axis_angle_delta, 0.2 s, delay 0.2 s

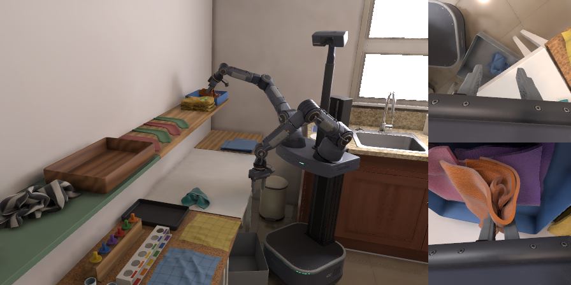R 371 -755 1257, 24 -58 -78, 70 66 -27, 11. L 535 95 872, 0 0 -100, 100 1 0, 55. Base. Camera 1532 1277 1670, -49 -81 -33, -86 51 1

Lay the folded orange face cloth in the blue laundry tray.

right position: 2.2 2.1 -2.2; rotation: -0.69 0.72 0.02 1.9; gripper: 0.6
left position: 0.0 0.0 0.0
base: 0.0 0.0 0.0
